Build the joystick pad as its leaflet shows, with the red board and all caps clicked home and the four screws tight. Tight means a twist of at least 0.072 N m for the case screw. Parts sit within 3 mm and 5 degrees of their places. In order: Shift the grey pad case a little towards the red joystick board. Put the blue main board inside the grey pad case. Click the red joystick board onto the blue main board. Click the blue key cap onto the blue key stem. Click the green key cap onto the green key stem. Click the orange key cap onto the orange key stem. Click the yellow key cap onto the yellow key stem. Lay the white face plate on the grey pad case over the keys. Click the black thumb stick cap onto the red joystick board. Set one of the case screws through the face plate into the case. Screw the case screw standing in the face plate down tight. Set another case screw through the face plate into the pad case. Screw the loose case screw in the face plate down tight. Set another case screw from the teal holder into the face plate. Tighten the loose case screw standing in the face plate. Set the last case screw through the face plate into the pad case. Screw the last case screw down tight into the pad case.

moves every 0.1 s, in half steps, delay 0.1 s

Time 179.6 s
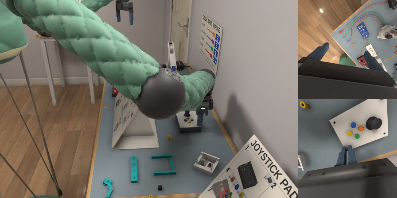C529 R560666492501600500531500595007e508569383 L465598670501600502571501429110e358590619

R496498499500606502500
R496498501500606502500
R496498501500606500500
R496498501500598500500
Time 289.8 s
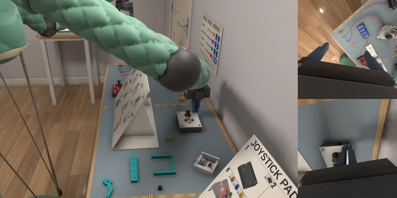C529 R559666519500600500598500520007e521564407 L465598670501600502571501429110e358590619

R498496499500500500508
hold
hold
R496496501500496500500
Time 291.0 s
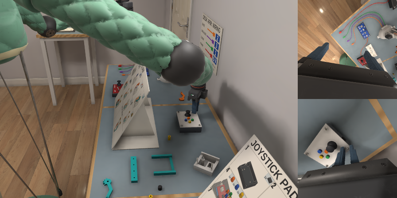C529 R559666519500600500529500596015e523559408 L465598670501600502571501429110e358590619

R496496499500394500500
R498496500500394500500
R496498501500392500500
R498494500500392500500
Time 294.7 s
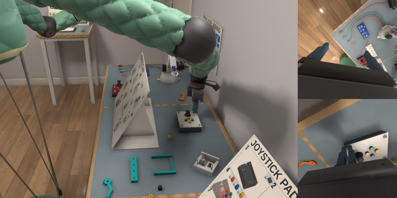C529 R559666519500600500473500404007e529547412 L465598670501600502571501429110e358590619

R498496500500608498500
R498496500500608498500
R496496501500606500500
R496496499502608500500e495520512
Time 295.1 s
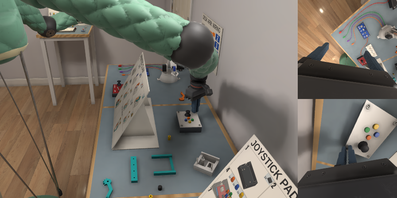C529 R559666519500600500407500464007e528550411 L465598670501600502571501429110e358590619

R498496499500606498500
R498496500500604500500
R496496501500608500500
R496496499500606500500e495518514
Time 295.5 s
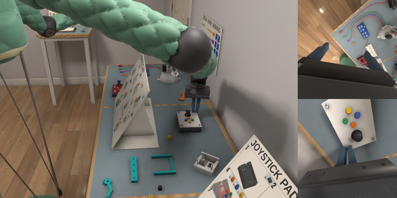C529 R559666519500600500406500533007e526553410 L465598670501600501571501429110e358590619

R498496499500606498500
R498496499500606498500
R496496501500606500500
R496496501500606500500
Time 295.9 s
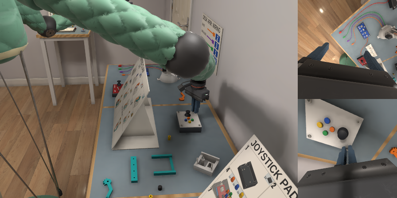C529 R559666519500600500460500592007e525556409 L465598670501600502571501429110e358590619

R498496500500604500500e496520516
R498496500500606500500
R498496500500606500500
R496496499500606498500
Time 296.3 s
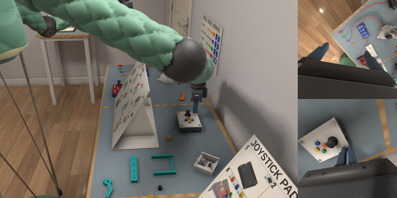C529 R559666519500600500539500592007e523559408 L465598670501600502571501429110e358590619

R498496499500606498500
R498496499500608500500e494522516
R498496500500606500500
R498496500500578500500
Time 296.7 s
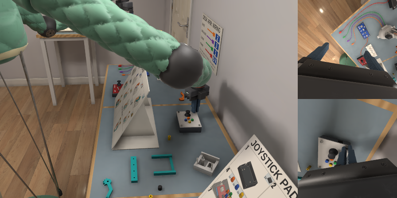C529 R559666519500600500596500528007e522562407 L465598670501600502571501429110e358590619

R496496501500536500500
hold
R498496499
R498496499
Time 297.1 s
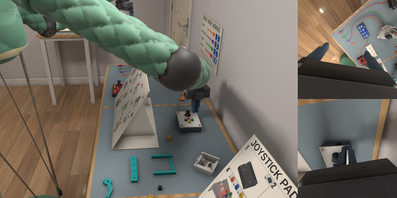C529 R559666519500600500598500520007e521563407 L465598670501600502571501429110e358590619

hold
R498496499500500500510
R498496499500500500508
hold
hold
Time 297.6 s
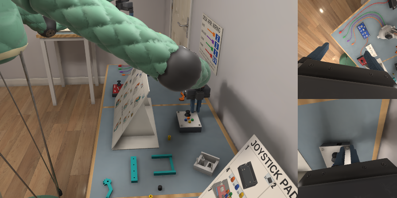C529 R559666519500600500598500520015e521563407 L465598670501600502571501429110e358590619

R496496501500498500500
R496496501500488500500
R498496500500470498500
R498496499500436498500
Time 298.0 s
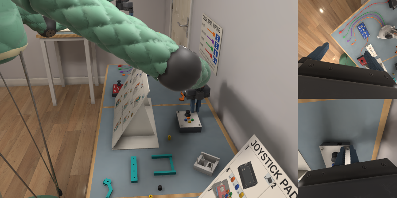C529 R559666519500600500593500538015e521563407 L465598670501600502571501429110e358590619

R498496499500406500500
R498496500500398500500
R498496500500394500500e512488524
R498496499500394500500
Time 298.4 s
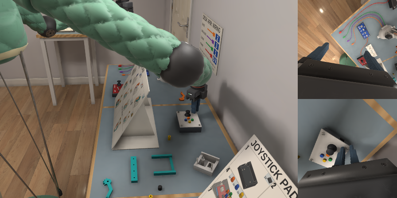C529 R559666519500600500547500588015e523559408 L465598670501600502571501429110e358590619

R498494500500394500500
R496496501500396500500
R496496501500394500500
R496496499500396500500
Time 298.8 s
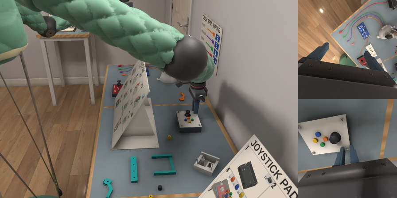C529 R559666519500600500460500591015e525556409 L465598670501600502571501429110e358590619

R498494500500394500500e508490525
R498496500500394500500
R498496500500394500500
R498498499500394500500
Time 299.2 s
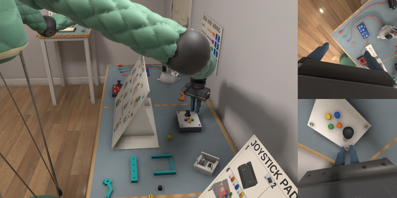C529 R559666519500600500410500543015e526553410 L465598670501600502571501429110e358590619

R498496499500392500500
R498494500500394500500
R496496501500396500500e508492525
R496496499500394500500
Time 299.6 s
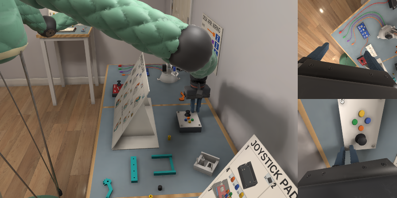C529 R559666519500600500411500453015e528550411 L465598670501600502571501429110e358590619

R498494499500394500500
R498496499500396500500
R498496500500396500500
R498496500500394500500
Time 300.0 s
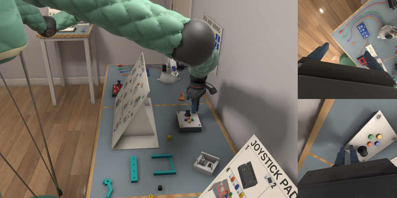C529 R559666519500600500462500407015e529548412 L465598670501600502571501429110e358590619

R496498499500392500500
R498496500500396500500e506496525
R498496500498396500500
R498494500500392498500
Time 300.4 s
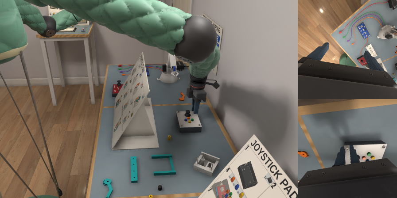C529 R559666519500600500542500409015e530545413 L465598670501600502571501429110e358590619

R496496499500404500500
R498496499500444500500
hold
hold
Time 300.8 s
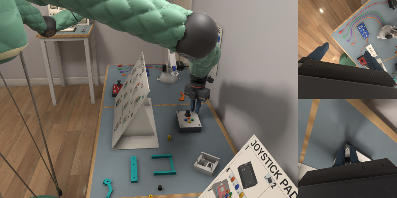C529 R559666519500600500578500437015e530544414 L465598670501600502571501429110e358590619

R496496501500500500485
hold
hold
hold
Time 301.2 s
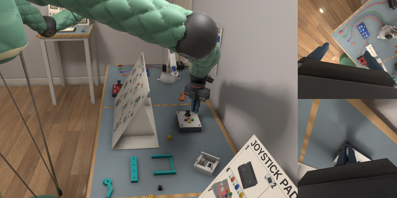C529 R559666519500600500578500437007e530544414 L465598670501600502571501429110e358590619

hold
R498496499500508500500
R498496499500518500500
R498496499500546500500
R498496499500580500500e500512518
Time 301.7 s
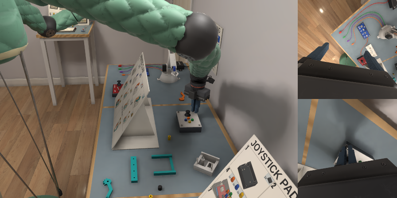C529 R559666519500600500559500419007e530545413 L465598670501600502571501429110e358590619

R498496499500600500500
R498496500500606500500
R496496501500606500500
R496496501500606500500
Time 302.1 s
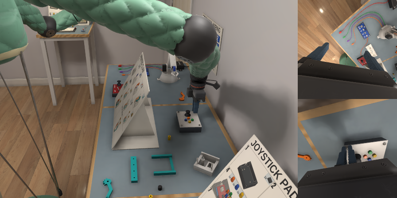C529 R559666519500600500492500400007e529547412 L465598670501600502571501429110e358590619

R498496499500604500500
R498496499500606500500
R496496499500608500500e498514515
R496496501500606500500
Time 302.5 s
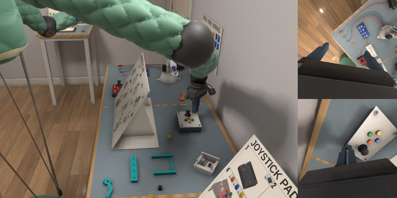C529 R559666519500600500416500445007e528549411 L465598670501600502571501429110e358590619

R498496500500606500500
R498496500500606498500
R498496499500606498500
R496496499500606500500
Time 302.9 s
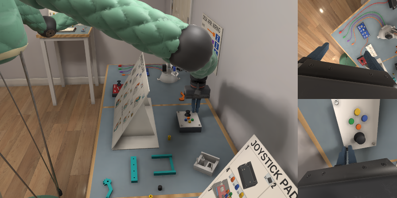C529 R559666519500600500401500513007e527552410 L465598670501600501571501429110e358590619

R496496499500608500500
R498496500500606500500
R498496500500604500500e496518516
R498496500500606500500
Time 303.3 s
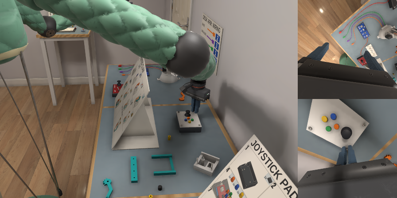C529 R559666519500600500442500581007e526555409 L465598670501600502571501429110e358590619

R496496501500608498500
R496496501500608498500
R496496499500604500500
R498496499500604500500e494522516
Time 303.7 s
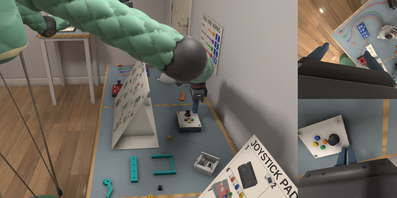C529 R559666519500600500520500598007e524558408 L465598670501600501571501429110e358590619

R498496500500606500500
R498496500500606500500
R496496499500606500500
R498496499500606500500e493522514
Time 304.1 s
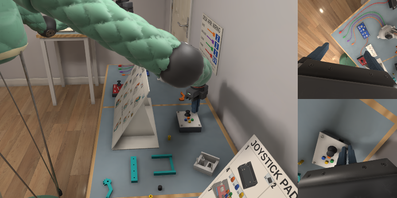C529 R559666519500600500585500553007e522562407 L465598670501600501571501429110e358590619

R498496499500578500500
R498496499500532498500
hold
R498496500500500500500
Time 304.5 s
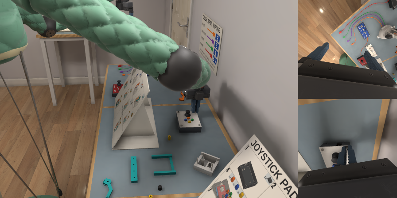C529 R559666519500600500598500520007e521563407 L465598670501600502571501429110e358590619

hold
R498496500500500500510
R498496499500500500508
hold
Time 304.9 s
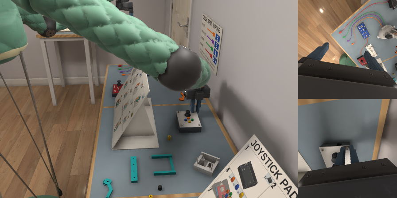C529 R559666519500600500598500520016e521563407 L465598670501600502571501429110e358590619

R498496499500494500500
R496496501500482500500
R496496501500454500500
R498496500500420500500
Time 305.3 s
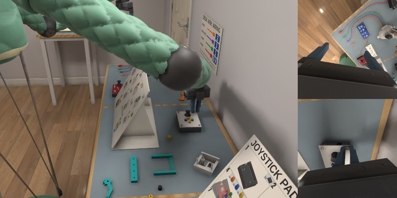C529 R559666519500600500589501545015e522562407 L465598670501600502571501429110e358590619

R498496499500400498500
R498496500500394498500
R498496500500396500500e510488524
R498494500500394500500
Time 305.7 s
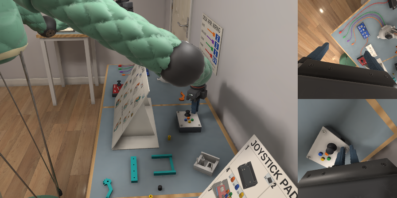C529 R559666519500600500539500592015e523559408 L465598670501600502571501429110e358590619

R498496499500392500500
R496496499500394500500
R498496499500396500500
R498496500500394500500
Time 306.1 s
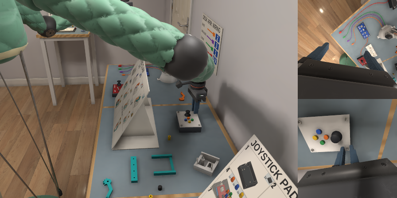C529 R559666519500600500460500591015e525556409 L465598670501600502571501429110e358590619

R496496501500394500500e510492524
R496496499500392500500
R498494500500392500500
R498496499500394500500
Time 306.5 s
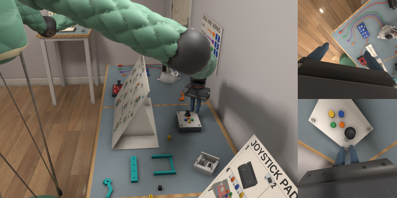C529 R559666519500600500406500533015e527552410 L465598670501600502571501429110e358590619

R498496500500394500500
R496496499500394500500
R496496501500394500500e506494523
R498496500500394500500
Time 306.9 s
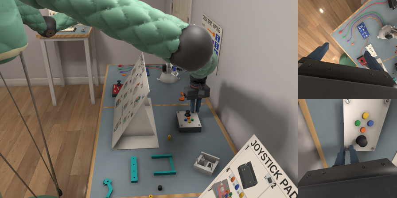C529 R559666519500600500412500453015e528550411 L465598670501600502571501429110e358590619

R498496500500396500500
R498498499500394500500
R498494500500394500500
R498496499500394500500e509492527
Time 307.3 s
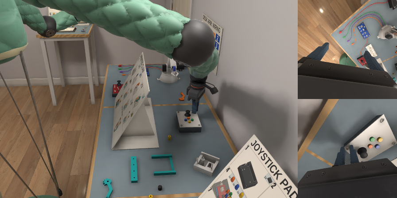C529 R559666519500600500473500404015e529548412 L465598670501600502571501429110e358590619

R496496499500396500500
R498494500500396498500
R498496499500392500500
R498496500500392500500
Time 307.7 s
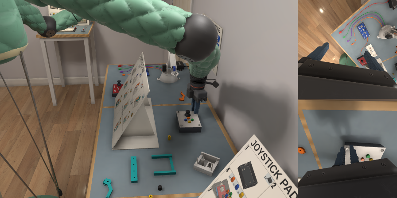C529 R559666519500600500552500414015e530545413 L465598670501600502571501429110e358590619

R496496499500424500500
R496496499498466500500
hold
R498496500500500498500
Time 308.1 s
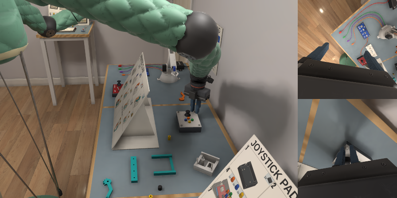C529 R559666519500600500578500437015e531544414 L465598670501600502571501429110e358590619

hold
R496496499500500500485
hold
R498496500
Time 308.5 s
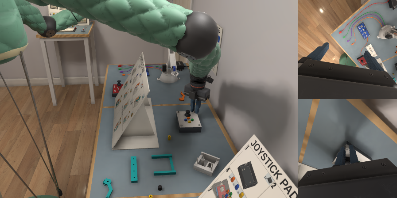C529 R559666519500600500578500437007e531544414 L465598670501600502571501429110e358590619

hold
hold
R498496500500508500500
R498496500500518500500
R498498500500544500500
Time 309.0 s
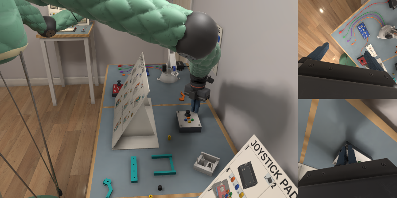C529 R559666519500600500574500433007e530544414 L465598670501600502571501429110e358590619

R496498499501578498500
R496500499501598498500e498516515
R498502499500602500500
R498504499500602500500
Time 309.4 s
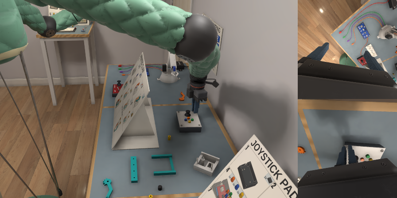C529 R559666519500600500515500401007e530546413 L465598670501600502571501429110e358590619

R498504499500604500500
R498506499500604500500
R498508499500604500500
R498508499500604500500e496520517
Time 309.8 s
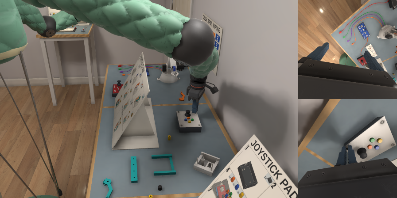C529 R559666519500600500440500420007e528549412 L465598670501600502571501429110e358590619

R498508499500604500500
R498508499500602500500
R495508497500604500500
R495508497500604498500
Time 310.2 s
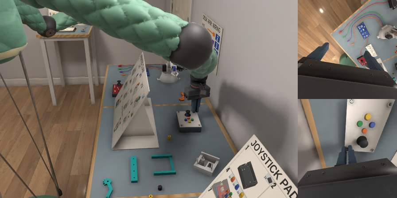C529 R559666519500600500401500487007e527551411 L465598670501600501571501429110e358590619

R495508497500602498500
R495508497500602500500
R495508497500604500500e494524516
R495508497500604500500e494522516
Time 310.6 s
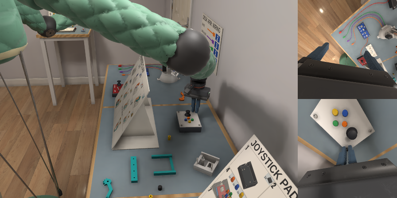C529 R559666519500600500421500561007e526554410 L465598670501600502571501429110e358590619

R495508497500602500500e493524514
R495508497500604500500
R495508497500604500500
R496508499500604500500
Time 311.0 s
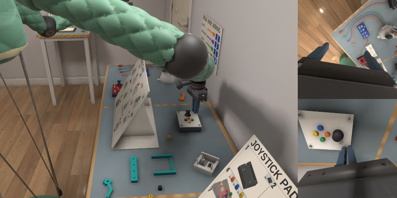C529 R559666519501600500487500599007e525557409 L465598670501600502571501429110e358590619

R496508499500602502500
R494508499500606502500
R494508499500604500500e492524516
R494508499500604500500e494522516
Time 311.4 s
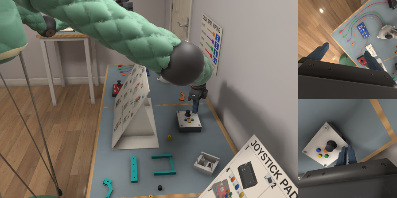C529 R559667519500600500561500579007e523560408 L465598670501600502571501429110e358590619

R496508499500606500500
R496508499500578500500
R496508499500536500500
hold
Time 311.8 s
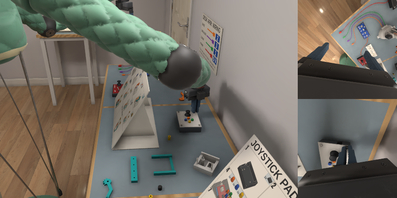C529 R559667519500600500593500536007e522563407 L465598670501600502571501429110e358590619

hold
R496508499500520500500
R496508499500538500500
R496508499500528500500
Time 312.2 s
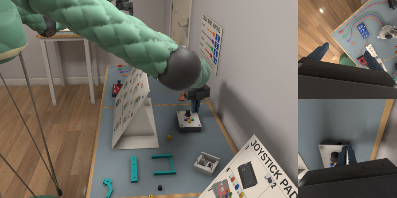C529 R559667519500600500598500522007e521563407 L465598670501600502571501429110e358590619

hold
R495508497500502500500
hold
R495506497500502500500
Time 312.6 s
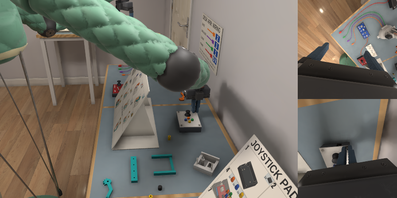C529 R559667519500600500599500517007e521564407 L465598670501600502571501429110e358590619

R495506497500510500500
R495508497500516500500
R495506497498512500500
hold
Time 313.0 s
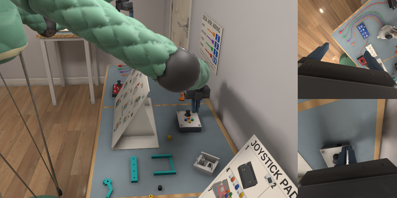C529 R559667519500600500600500509007e521564407 L465598670501600502571501429110e358590619

hold
R495502497500500500510
R495496497500500500508
hold
hold
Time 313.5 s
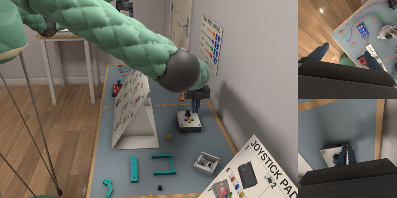C529 R559667519500600500600500508007e521564407 L466598670501600502571501429110e358590619

hold
hold
R498496500
hold
